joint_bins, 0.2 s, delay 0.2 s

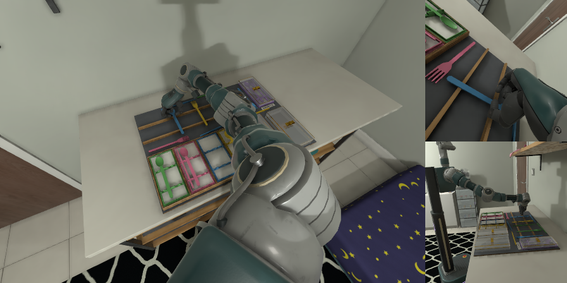R joints 44 45 -22 38 88 -80 -89, 576 -435 39, 3 5 -100, 50 86 6, 7, tips 18 31 106, 18 63 108, 6 43 74, -10 40 66, -21 39 60. Torso joints 742. Base. Head -56 55. Camera 94 -65 657, 32 -47 -82, -83 -56 0

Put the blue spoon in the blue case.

131 123 127 114 126 131 118 25 128 128 128 128 128 128 128 128 128 128 128 128 128 128 128 128 128 128 128 128 128
